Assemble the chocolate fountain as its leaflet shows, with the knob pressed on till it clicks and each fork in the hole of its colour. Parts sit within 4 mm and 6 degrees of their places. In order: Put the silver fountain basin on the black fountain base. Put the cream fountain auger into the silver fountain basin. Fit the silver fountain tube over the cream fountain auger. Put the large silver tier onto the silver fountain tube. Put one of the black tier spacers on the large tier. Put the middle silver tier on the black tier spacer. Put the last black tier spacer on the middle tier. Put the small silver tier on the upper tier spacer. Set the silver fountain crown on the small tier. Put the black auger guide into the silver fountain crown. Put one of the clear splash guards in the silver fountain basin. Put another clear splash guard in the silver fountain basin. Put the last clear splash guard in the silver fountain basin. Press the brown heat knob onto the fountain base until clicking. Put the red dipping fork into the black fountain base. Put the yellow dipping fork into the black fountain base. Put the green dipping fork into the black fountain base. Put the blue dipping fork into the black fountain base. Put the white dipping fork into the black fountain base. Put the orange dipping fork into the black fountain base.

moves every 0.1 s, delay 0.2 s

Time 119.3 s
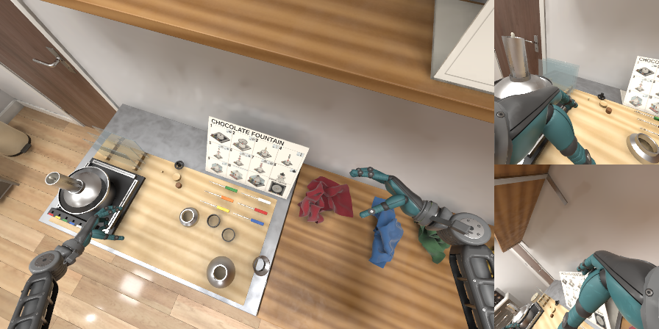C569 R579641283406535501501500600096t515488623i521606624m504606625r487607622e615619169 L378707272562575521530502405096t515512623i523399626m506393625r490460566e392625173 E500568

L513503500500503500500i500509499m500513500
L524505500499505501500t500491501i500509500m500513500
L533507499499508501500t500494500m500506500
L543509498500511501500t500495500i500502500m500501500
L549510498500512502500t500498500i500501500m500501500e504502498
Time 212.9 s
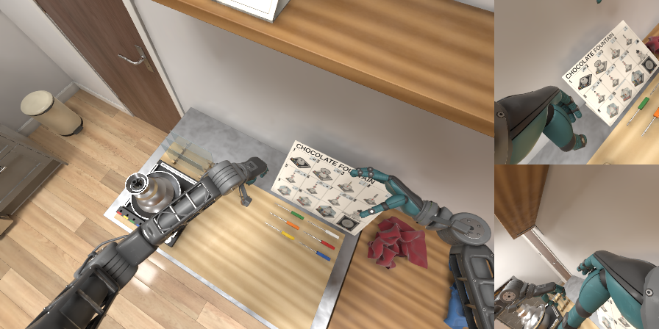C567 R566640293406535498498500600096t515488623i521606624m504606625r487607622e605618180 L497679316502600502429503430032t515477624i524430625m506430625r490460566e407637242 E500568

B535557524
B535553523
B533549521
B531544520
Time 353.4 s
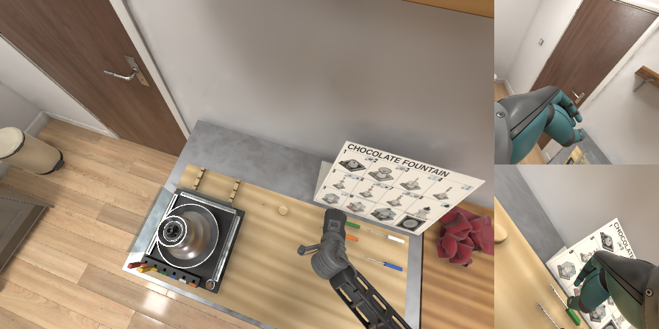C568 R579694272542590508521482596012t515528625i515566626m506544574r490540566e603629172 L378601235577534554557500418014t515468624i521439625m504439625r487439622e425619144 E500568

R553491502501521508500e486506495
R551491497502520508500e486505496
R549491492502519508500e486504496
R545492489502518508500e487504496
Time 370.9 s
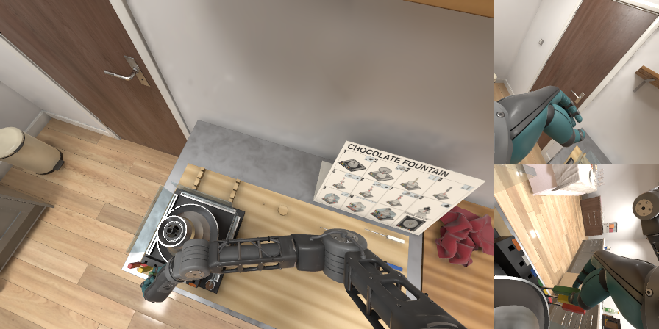C568 R431677230433570526465502406003t515533624i516558625m507545564r490543557e558637246 L378601234577534554557500418014t515468624i521439625m504439625r487439622e425619144 E500568

Rt500499500i500499500
Rt500498500i500502500
Rt500496500i500504500
Rt501496500i500505500
Rt500496500m500500501r500500501
Rt500498500i499503500m500501503r500498504
Rm500499506r500498506
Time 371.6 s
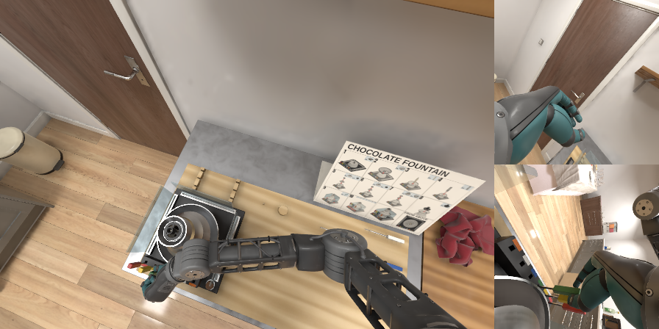C568 R431677230433570526465502406009t516529625i516562625m507545565r490543557e558637246 L378601234577534554557500418014t515468624i521439625m504439625r487439622e425619144 E500568

Rm500499504r500498507
Ri500501500m499500503
Rm499500502
Rr500500501
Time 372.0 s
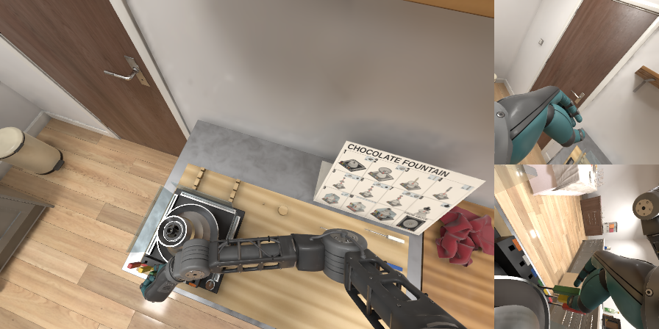C568 R431677230433570526465502406011t516528624i515565625m507544570r490540564e558637246 L378601234577534554557500418014t515468624i521439625m504439625r487439622e425619144 E500568

Rm500500502r500500501
R500496500t499498500i499502500m500500502
R500490500m500500502
R502482501499500501500i500501500m500500502
R504475502495500504500
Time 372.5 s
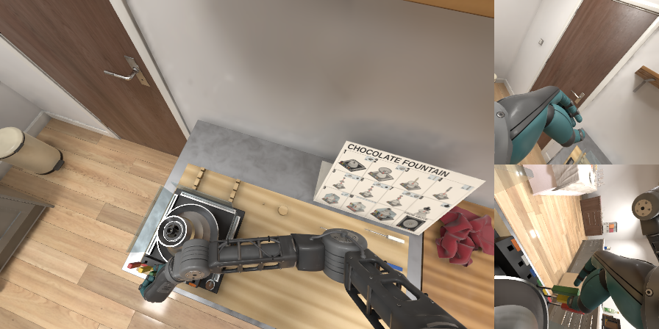C568 R431675230433570526465502406013t515527625i515567625m506544573r490540566e558637246 L378601234577534554557500418014t515468624i521439625m504439625r487439622e425619144 E500568

R505466503494500505500m500500501
R505457503495500504500
R506451506497501501500
R511451511499504498500
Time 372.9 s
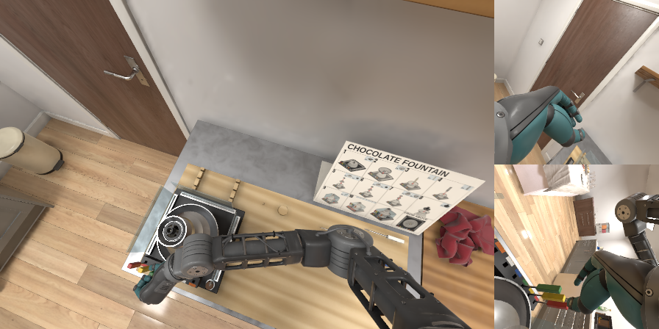C568 R433663231430568522465494406014t515526624i515568625m506544574r490540566e561636248 L378601234577534554557500418014t515468624i521439625m504439625r487439622e425619144 E500568

R517455518499508496500e507493510
R523463525497512494500
R527473530496515493500
R529481532496516493500
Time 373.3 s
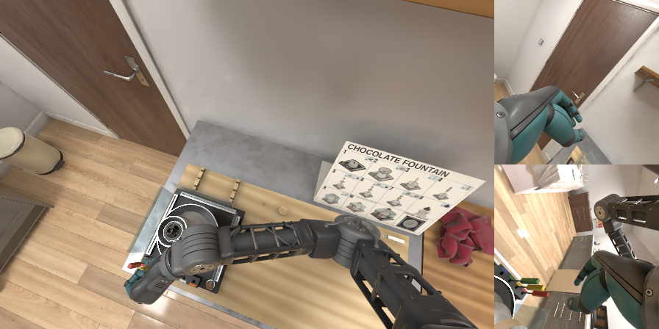C568 R440641239436572527455492411014t515526624i515568625m506544574r490540566e564632254 L378601234577534554557500418014t515468624i521439625m504439625r487439622e425619144 E500568

R530488532496517493500
R529494531495517493500
R529498530495516493500
R529501530495516493500
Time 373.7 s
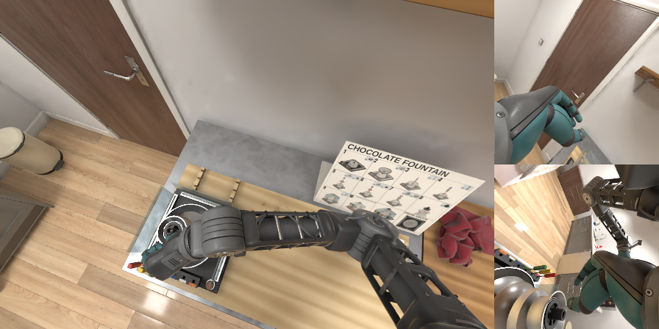C568 R452635251450579535436493424014t515526624i515568625m506544574r490540566e571630256 L378601234577534554557500418014t515468624i521439625m504439625r487439622e425619144 E500568

R530504529494517494500e520500494
R530507527493517494500e520501492
R530510526493516494500
R531513525493516495500
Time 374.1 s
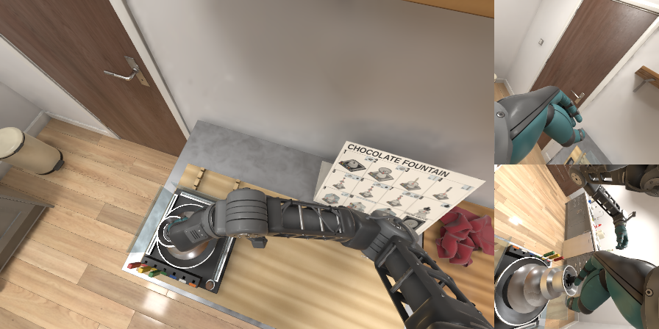C568 R467637266469587537417494445014t515526624i515568625m506544574r490540566e582629254 L378601234577534554557500418014t515468624i521439625m504439625r487439622e425619144 E500568

R532516523493517496500
R532519520492517496500
R532522519492516497500
R533525517492516497500
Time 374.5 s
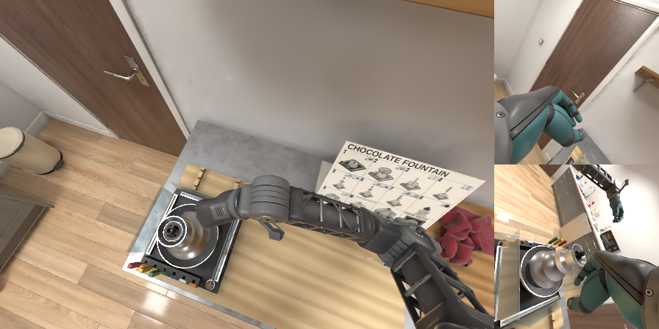C568 R480643275482592534406494465014t515526624i515568625m506544574r490540566e590629250 L378601234577534554557500418014t515468624i521439625m504439625r487439622e425619144 E500568

R535528514492517497500
R536530511492517498500
R537533508491516499500
R538534506491516499500
